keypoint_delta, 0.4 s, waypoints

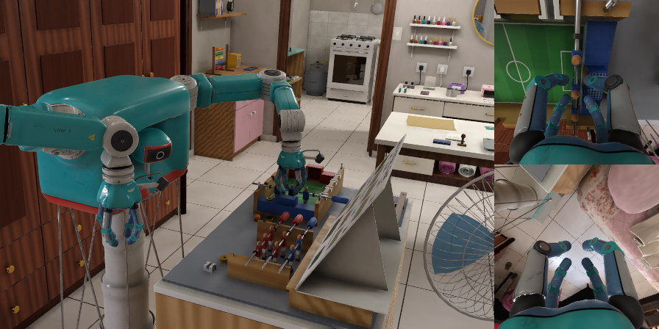R -237 494 931, 0 100 -1, -38 -1 -92, 27, tips 0 -20 123, 21 0 123, 0 20 123, -21 0 123. L 159 582 1446, 6 100 -2, 41 -4 -91, 33, tips 0 24 123, 23 0 123, 0 -23 123, -26 0 123. Base. Camera 675, 1 33 94, 100 -4 0

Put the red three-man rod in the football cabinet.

R500500500502500504499500496t500500500i500500500m500501500r500500500 L494463476490501503508499500t500498500i497500500m500502500r506500499 B500500500
